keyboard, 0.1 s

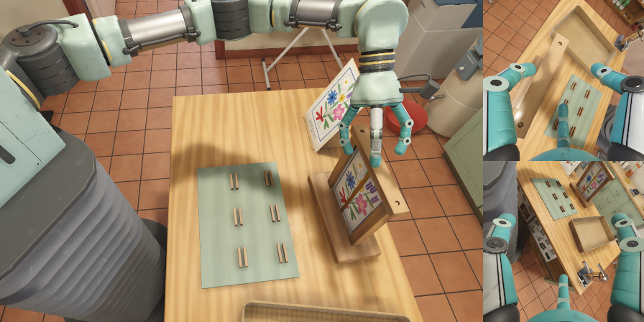R -318 429 -93, 59 55 59, 72 -2 -70, 142, tips 0 -82 147, 71 41 147, -71 41 147. L 262 472 323, 11 74 -66, -36 -59 -72, 90, tips 0 53 147, 46 -27 147, -46 -26 147. Base. Camera 802, 1 84 53, 100 -1 0

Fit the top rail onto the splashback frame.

L> a18 r9 w1
